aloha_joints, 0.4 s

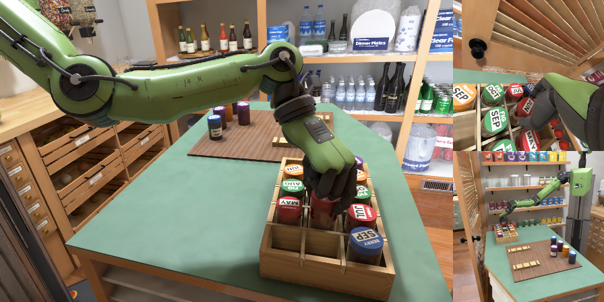R joints 30 41 60 -83 69, 503 -604 1002, -1 0 -100, 3 -100 0, 23, tips 15 20 124, 16 72 125, 7 44 63, -10 43 56. Torso joints 858. Base. Camera 204 -860 1293, 40 79 -46, 87 -48 -8
[0.515, 0.712, 1.055, -1.449, 1.211, 0.24, 0.015, 0.020, 0.124, 0.016, 0.072, 0.125, 0.007, 0.044, 0.063, -0.010, 0.043, 0.056, 0.858, 0.000, 0.000, 0.000]

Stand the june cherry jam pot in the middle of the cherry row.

[0.483, 0.693, 1.010, -1.340, 1.195, 0.08, 0.017, 0.038, 0.120, 0.017, 0.055, 0.121, 0.007, 0.044, 0.063, -0.010, 0.043, 0.056, 0.859, 0.000, 0.000, 0.000]
